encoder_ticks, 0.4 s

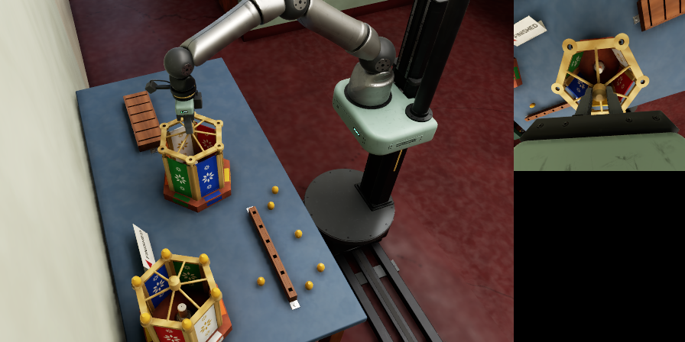R joints 11 48 32 61 -24 77 34, 688 52 264, 0 0 -100, -29 -96 1, 25. Torso joints 515. Camera 852 1023 1202, -23 -60 -76, -93 36 0
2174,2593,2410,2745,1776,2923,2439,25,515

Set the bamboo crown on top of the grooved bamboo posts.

2179,2594,2411,2751,1778,2913,2437,0,515
